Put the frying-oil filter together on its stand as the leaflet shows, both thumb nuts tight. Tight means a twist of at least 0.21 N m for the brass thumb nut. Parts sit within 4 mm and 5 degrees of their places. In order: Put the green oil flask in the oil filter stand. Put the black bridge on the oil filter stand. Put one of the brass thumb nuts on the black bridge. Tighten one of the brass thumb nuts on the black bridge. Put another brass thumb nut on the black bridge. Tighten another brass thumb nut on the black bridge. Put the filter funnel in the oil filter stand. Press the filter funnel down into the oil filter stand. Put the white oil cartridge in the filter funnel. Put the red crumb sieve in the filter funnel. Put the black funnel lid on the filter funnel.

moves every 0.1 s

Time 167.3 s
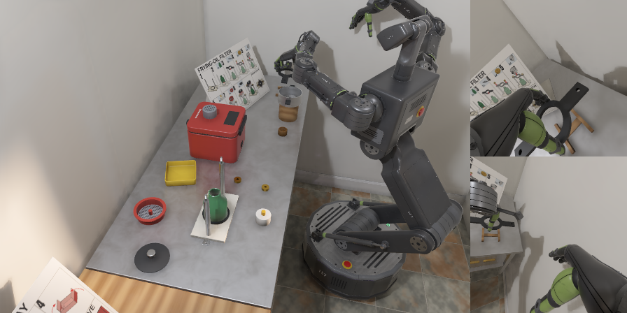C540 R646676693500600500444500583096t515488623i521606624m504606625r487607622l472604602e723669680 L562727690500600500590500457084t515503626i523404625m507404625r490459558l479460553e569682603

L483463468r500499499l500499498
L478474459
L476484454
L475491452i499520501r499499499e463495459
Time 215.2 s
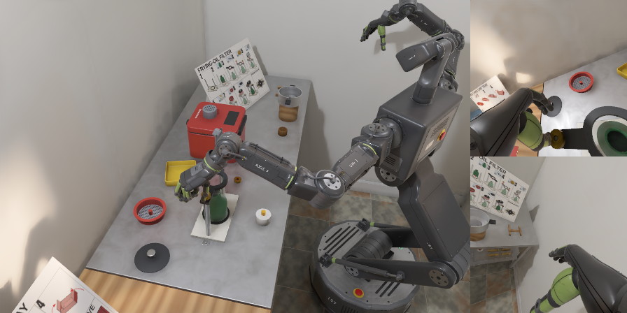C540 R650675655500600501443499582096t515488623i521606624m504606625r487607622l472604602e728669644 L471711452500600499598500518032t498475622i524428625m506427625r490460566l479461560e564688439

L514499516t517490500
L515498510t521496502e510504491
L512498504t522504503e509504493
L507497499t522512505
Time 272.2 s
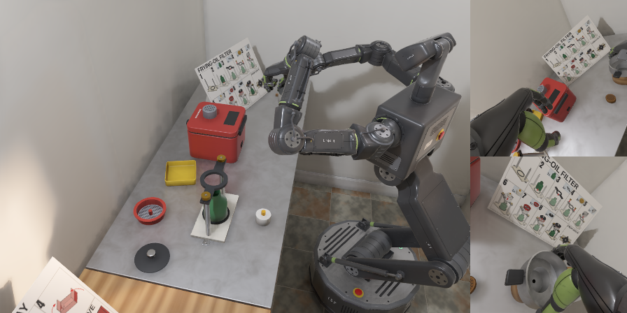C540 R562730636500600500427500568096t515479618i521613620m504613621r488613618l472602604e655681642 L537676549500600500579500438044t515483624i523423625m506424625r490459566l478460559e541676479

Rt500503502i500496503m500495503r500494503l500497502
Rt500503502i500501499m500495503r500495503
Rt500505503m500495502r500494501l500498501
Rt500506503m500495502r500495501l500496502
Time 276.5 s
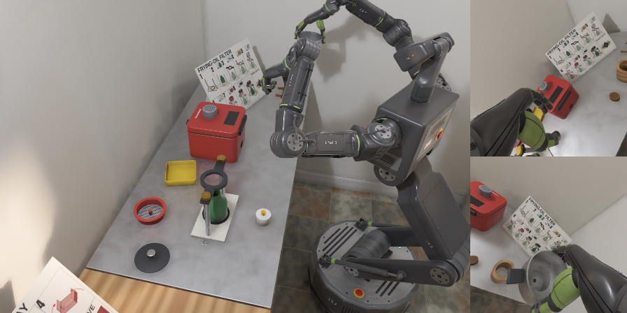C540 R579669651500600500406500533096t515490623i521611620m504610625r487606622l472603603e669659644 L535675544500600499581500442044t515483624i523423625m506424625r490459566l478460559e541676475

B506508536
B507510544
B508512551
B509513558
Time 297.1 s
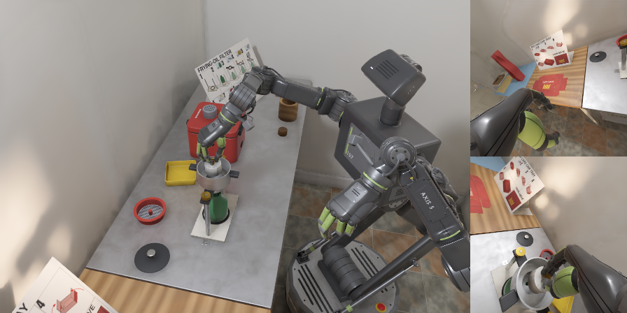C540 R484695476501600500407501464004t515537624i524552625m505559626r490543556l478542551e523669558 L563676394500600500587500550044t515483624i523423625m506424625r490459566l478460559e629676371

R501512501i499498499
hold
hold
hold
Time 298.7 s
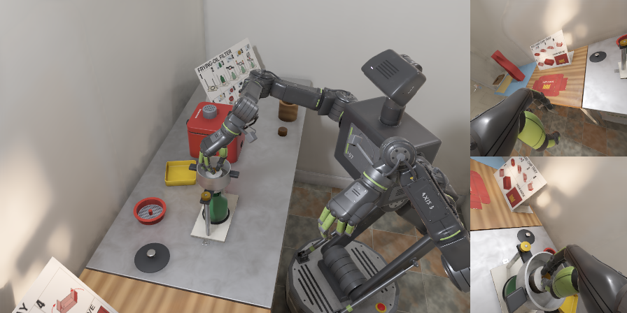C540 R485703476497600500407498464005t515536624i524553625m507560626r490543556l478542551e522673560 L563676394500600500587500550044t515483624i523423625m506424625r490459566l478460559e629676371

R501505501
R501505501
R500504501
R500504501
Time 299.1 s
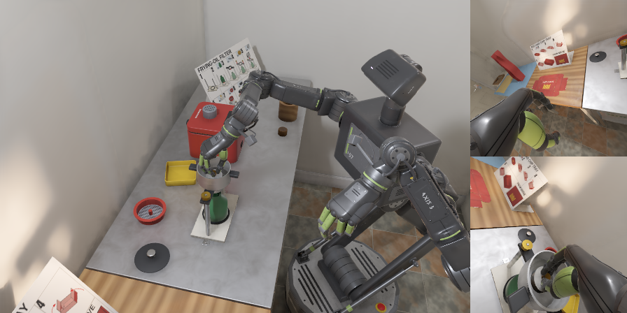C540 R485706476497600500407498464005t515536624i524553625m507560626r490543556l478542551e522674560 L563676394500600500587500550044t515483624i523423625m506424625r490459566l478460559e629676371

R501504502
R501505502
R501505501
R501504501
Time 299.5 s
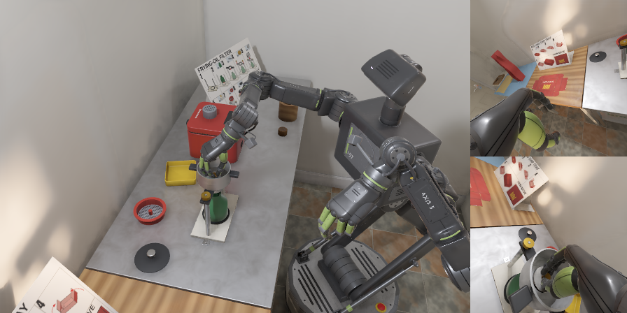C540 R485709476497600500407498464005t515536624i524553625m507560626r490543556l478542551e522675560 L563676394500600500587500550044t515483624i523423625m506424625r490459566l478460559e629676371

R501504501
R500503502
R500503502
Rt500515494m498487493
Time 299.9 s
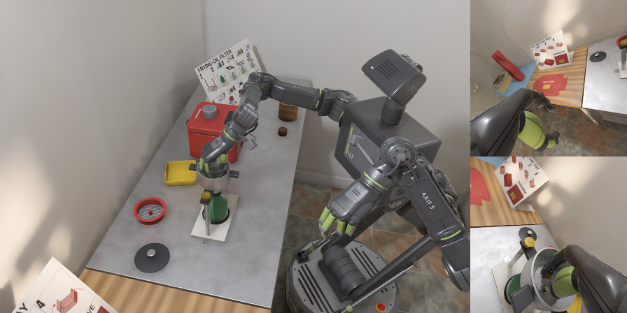C540 R485709476497600499407497464005t515536624i524552625m507559626r490543556l478542551e522676560 L563676394500600500587500550044t515483624i523423625m506424625r490459566l478460559e629676371

R500499501t500518494i499497499m498485493
Rt501519493
hold
R501499502t500518493
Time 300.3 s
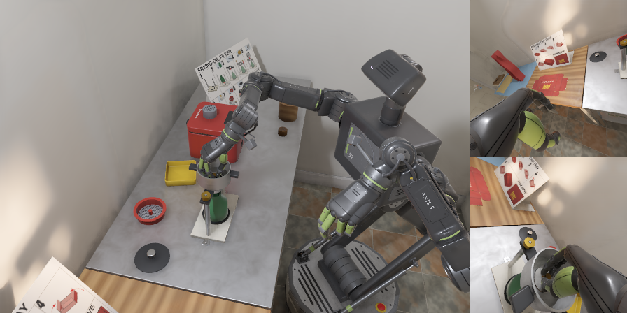C540 R485709476497600500407498464004t515537624i524553625m505559626r490543556l478542551e522676560 L563676394500600500587500550044t515483624i523423625m506424625r490459566l478460559e629676371

hold
hold
R501499502t499515495m501487494 L500502492t500497500i500504500m500504500e508501499
R502499502t500506498i500499500m501495498 L500506482500499500500t500495500i500505500m500505500e516502498
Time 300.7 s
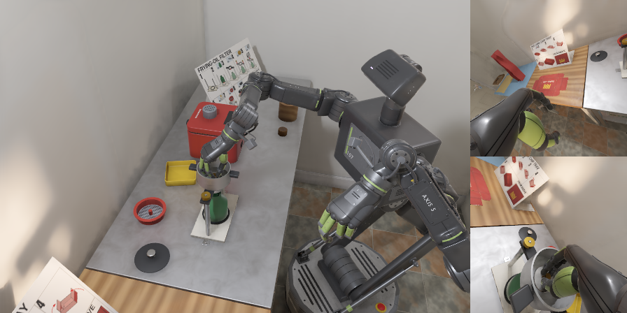C540 R485709476497600500407497464004t515537624i524553625m505559626r490543556l478542551e522676560 L563677391501600500587500550041t515482624i523426625m506426625r490459566l478460559e630676371

Rt500499500i500501500m500501500 L500509472t500499500i500501500m500501500e519507497
R501499501t500497500i500503500m499502500 L499512463500499501500t500492499i500504499m500504499
Rt500496500i500505500m499504500 L499516457500498500500t500498500i500501500m500501500
R500497501t500491500i501513500m500508499r500498503l501499503 L499517455499498500500t500493499i500504500m500505499r500500499
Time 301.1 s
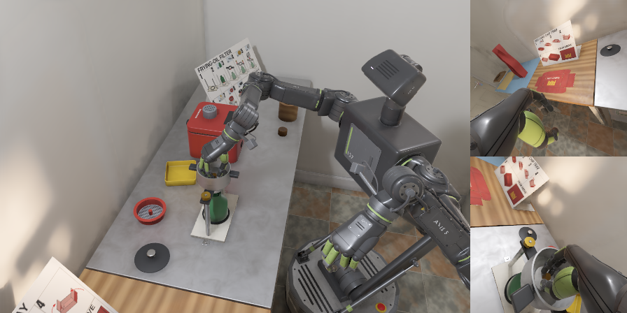C540 R485709476497600500407498464012t515533624i524557625m505563626r490543556l478542551e522676560 L562683374501600500585499552032t515476624i523429625m506429625r490459566l478460559e639681369

R500488501t500493500i500514500r500497504 L498516455499498501500t500502500i500499500m500499500r500500501
R500477502500500500500i499508500m501502499r500498507l501498506 L498516455i500499500
R501467504i499502500m501499500l500499503 L499516455500498500500t500503501i500499500r500500501
R503460508r500500504 L499516454
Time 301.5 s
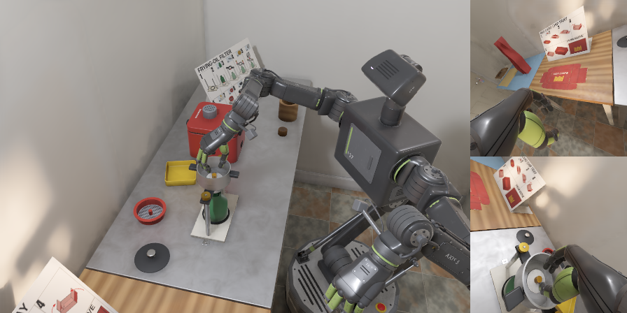C540 R485698477498600500407498464025t515527624i524567625m506567625r490540563l478539556e523672560 L562691353501600501584499554034t515478624i523429625m506428625r490460566l478460559e644685369

R508462520500501500500l500500502 L498516454499498501500
R512469533500503499500r500500502 L498516455499498501500
R514473541500503499500 L498516456499498500500
R515475543500503499500r500500501l501500502 L498515457
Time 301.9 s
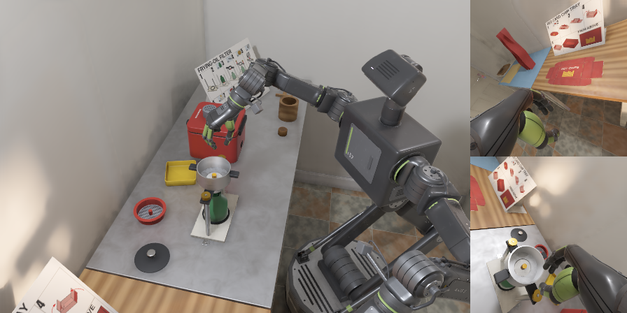C540 R490685491498600500406498467025t515527624i524567625m506567625r490540565l478539558e526666568 L561699333501600500583499556034t515478625i523429625m506428625r490460566l478460559e643687369

R515477543500503499500 L498515458499498501500
R516480543500503499500 L498514461
R517484544500503499500 L498511469499499500500
R517487545501503499500 L499507479
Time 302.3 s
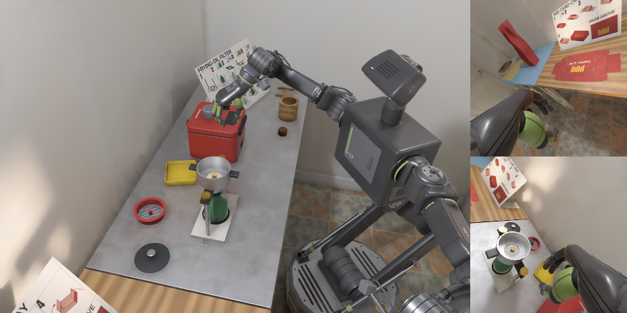C540 R497678510499600500404499472025t515527624i524567625m506567625r490540566l479539559e531665583 L561705317501600500582499558034t515478625i523429625m506428625r490460566l478460559e638688369

R516491547501503499500 L499502490
R517494547500503499500
R517496545500503499500
R516498542500503499500
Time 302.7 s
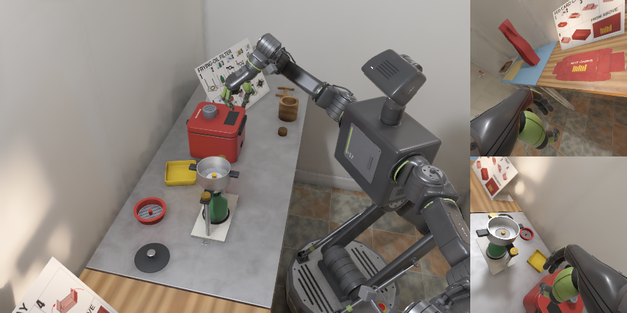C540 R504676529499600500403499476025t515527624i524567625m506567625r490540566l479539559e539669597 L561706315500600500582500558034t515478625i523429625m506428625r490460566l478460559e636688369

R512499535500502499500
R509499527500502499500
R506499514
R502499504501500500500
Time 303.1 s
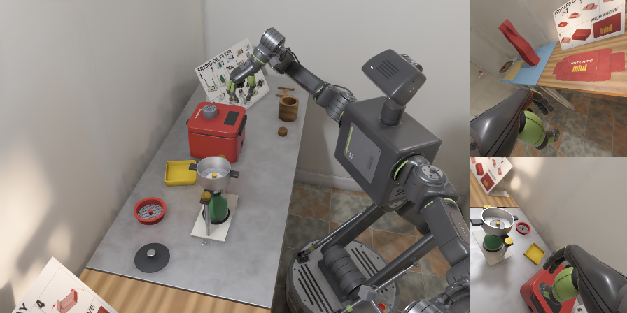C540 R507676539500600500402500479025t515527624i524567625m506567625r490540566l479539559e545672605 L561706315500600499582500558034t515478625i523429625m506428625r490460566l478460559e636688369

R500499501
hold
hold
L501498501
B500500498
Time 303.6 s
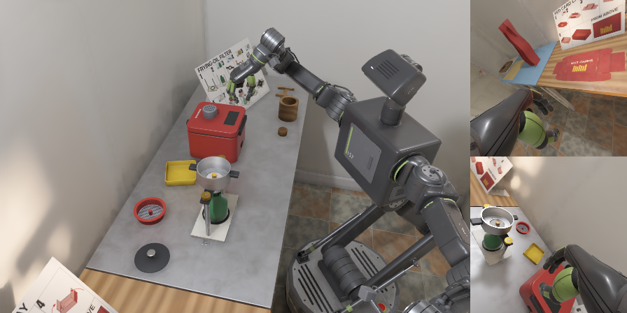C540 R507676539500600501402500478025t515527624i524567625m506567625r490540566l479539559e545672605 L561706315500600500582500558034t515478625i523429625m506428625r490460566l478460559e636688369

B500501492
B500502484
B500503475
B500504466
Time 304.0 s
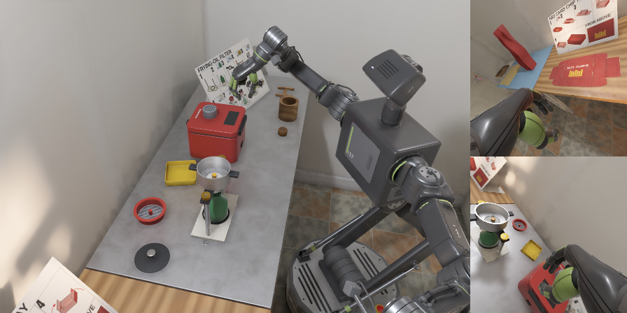C540 R509676545500600501401500484025t515527624i524567625m506567625r490540566l479539559e549672607 L550706318500600500585500553034t515478625i523429625m506428625r490460566l478460559e630688368

B500504458
B500505451
B500506444
B500507438
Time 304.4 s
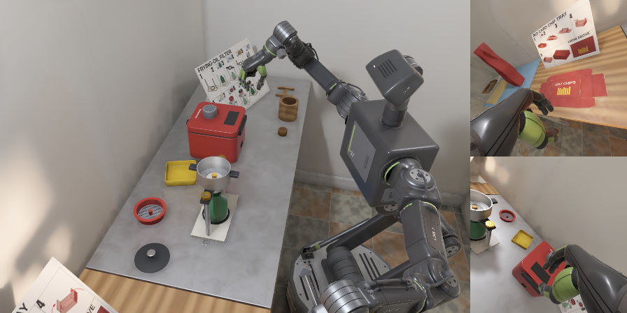C540 R518676561500600501400500500025t515527624i524567625m506567625r490540566l479539559e566672616 L523706331500600500592500539034t515478625i523429625m506428625r490460566l478460559e611688367

B500507433
B500508429
B500508425
B500509421
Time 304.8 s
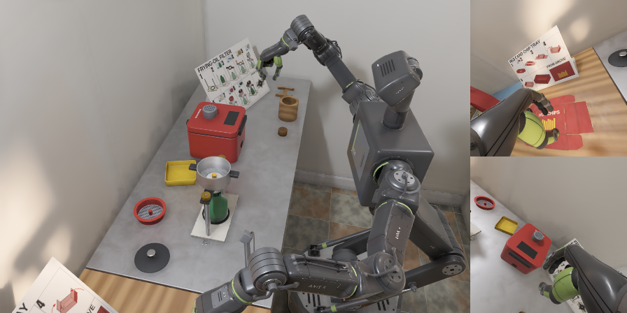C540 R535676580500600501402500522025t515527624i524567625m506567625r490540566l479539559e593672623 L489706355500600500598500517034t515478625i523429625m506428625r490460566l478460559e583688371

B500509420
B500509419
B500509419
B500509419
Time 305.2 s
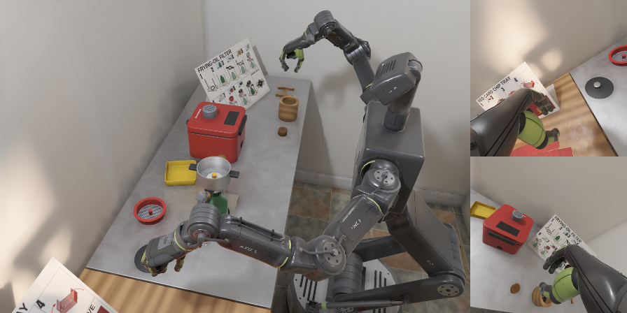C540 R558676597500600500411500545025t515527624i524567625m506567625r490540566l479539559e625672624 L458706390500600499600500492034t515478625i523429625m506428625r490460566l478460559e553688382

B500508422
B500508425
B500508428
B500507432
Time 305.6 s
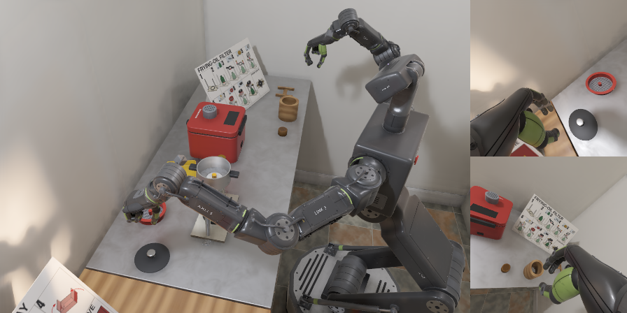C540 R582676607500600500423500564025t515527624i524567625m506567625r490540566l479539559e654672618 L438706428500600499595500470034t515478625i523429625m506428625r490460566l478460559e529688399

B500507438
B500506445
B500505451
B500504459
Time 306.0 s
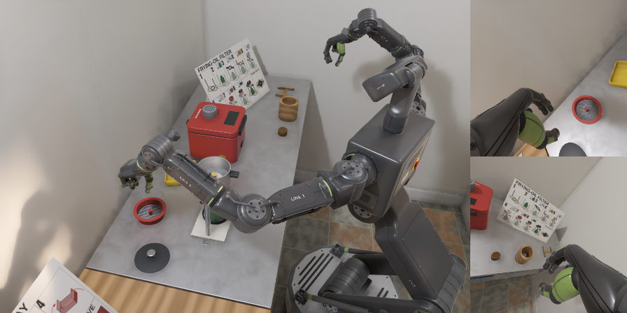C540 R601676611500600500435500576025t515527624i524567625m506567625r490540566l479539559e675672609 L429706458500600499589500455034t515478625i523429625m506428625r490460566l478460559e513688415

B499504467
B499503475
B500502483
B500501492
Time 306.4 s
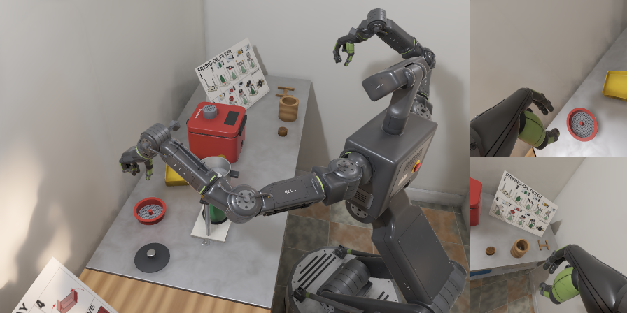C540 R609675611500600500440500580025t515527624i524567625m506567625r490540566l479539559e684672604 L427706470500600500586500449034t515478625i523429625m506428625r490460566l478460559e507688424

R501500500
hold
hold
L501509501
L501521504
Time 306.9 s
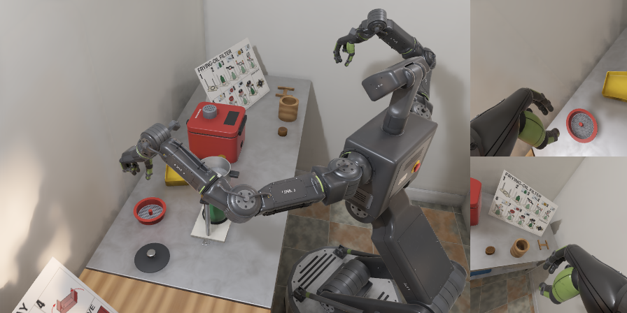C540 R609676611501600500440500580025t515527624i524567625m506567625r490540566l479539559e684672604 L427707471500600500586500449034t515478625i523429625m506428625r490460566l478460559e507688424

L501532506500501500500
L501540507
L501545507500501500500
L500546508
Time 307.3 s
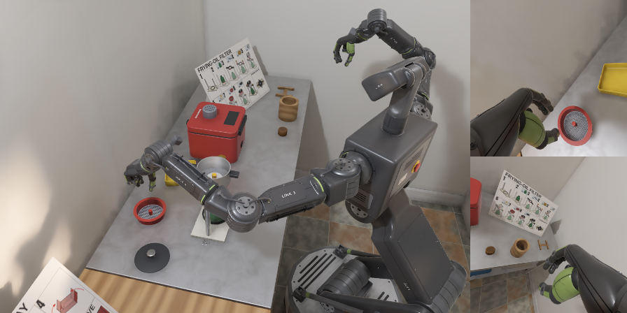C540 R609676611501600500440500580025t515527624i524567625m506567625r490540566l479539559e684672604 L427724474500600499585500448034t515478625i523429625m506428625r490460566l478460559e508694421

L500544507501501500500
L501538507
L501528505500501500500
L501519504
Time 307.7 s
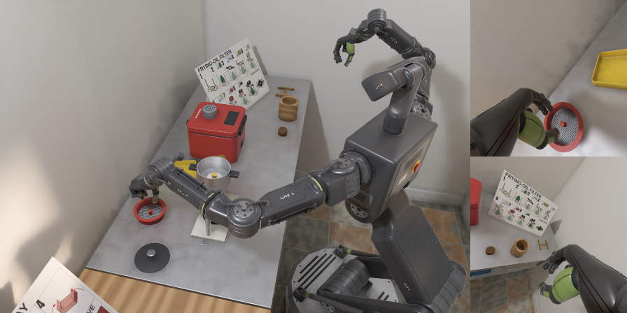C540 R609676611501600500440500580025t515527624i524567625m506567625r490540566l479539559e684672604 L426741476500600500585500447034t515478625i523429625m506428625r490460566l478460559e508698421

L501510502
hold
hold
L502498499
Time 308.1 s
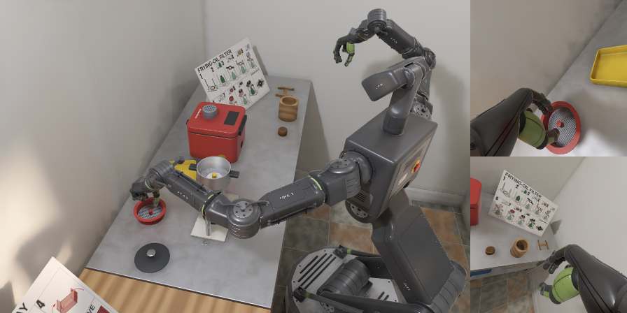C540 R609676611501600500440500580025t515527624i524567625m506567625r490540566l479539559e684672604 L426744477500600500584500447034t515478625i523429625m506428625r490460566l478460559e508699421

hold
L501500500
L500506500
L499514499
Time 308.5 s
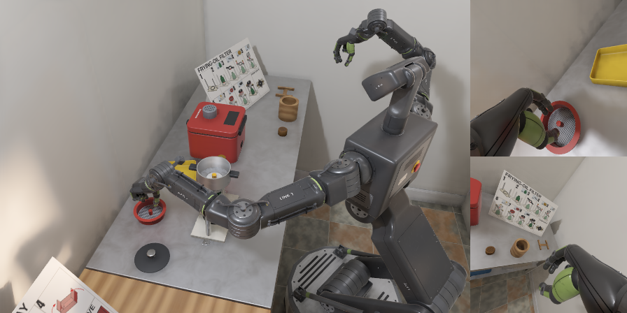C540 R609676611501600500440500580025t515527624i524567625m506567625r490540566l479539559e684672604 L426746477500600500585500447034t515478625i523429625m506428625r490460566l478460559e508700421

L499520499e500502501
L500523499501500500500
L500519499
L501515499
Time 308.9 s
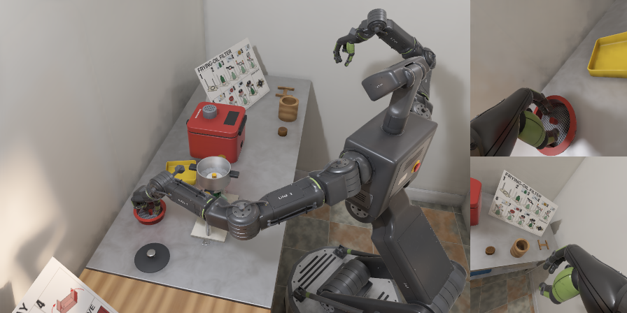C540 R609676611501600500440500580025t515527624i524567625m506567625r490540566l479539559e685672604 L426755477500600500584500447034t515478625i523429625m506428625r490460566l478460559e508701422

L501507500
hold
hold
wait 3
L500498499
